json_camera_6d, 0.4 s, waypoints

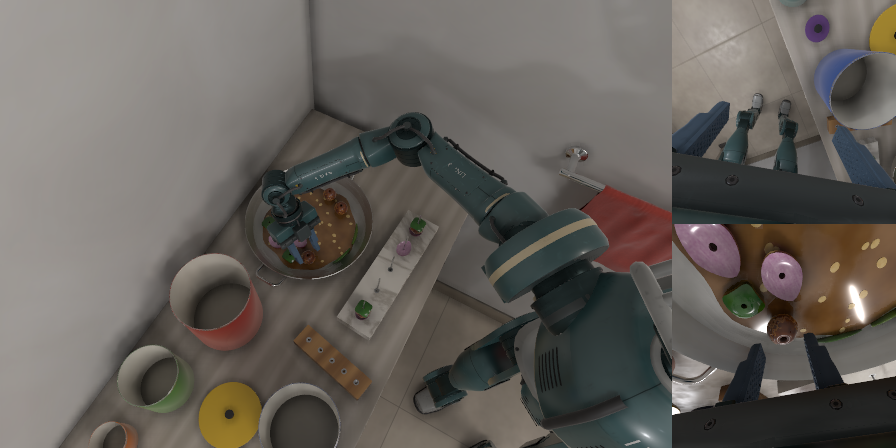R -70 67 1125, 27 69 67, 76 -58 29, 42. L 22 422 661, 0 46 89, -42 -81 41, 110. Base. Camera 1083, 1 -46 -89
{"right": {"position": [-0.070, 0.067, 1.125], "rotation": [-0.589, -0.435, 0.681, 0.763, -0.578, 0.290], "gripper": 0.042}, "left": {"position": [0.022, 0.422, 0.661], "rotation": [-0.906, 0.374, -0.197, -0.423, -0.807, 0.413], "gripper": 0.110}, "base": [0.000, 0.000, 0.000]}

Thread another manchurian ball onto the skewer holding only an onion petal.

{"right": {"position": [-0.070, 0.078, 1.146], "rotation": [-0.595, -0.430, 0.679, 0.757, -0.584, 0.293], "gripper": 0.042}, "left": {"position": [0.022, 0.422, 0.661], "rotation": [-0.906, 0.374, -0.197, -0.423, -0.807, 0.413], "gripper": 0.110}, "base": [0.000, 0.000, 0.000]}
